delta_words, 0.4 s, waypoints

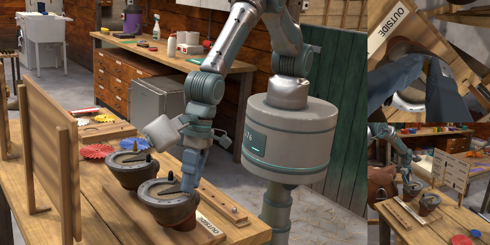R 37 482 879, -10 98 -19, -45 -21 -87, 10. Base. Camera 622, 2 34 94, 100 -5 0

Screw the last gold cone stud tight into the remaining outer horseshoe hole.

R left 3 away 2 cw 49 close 9 B500500500
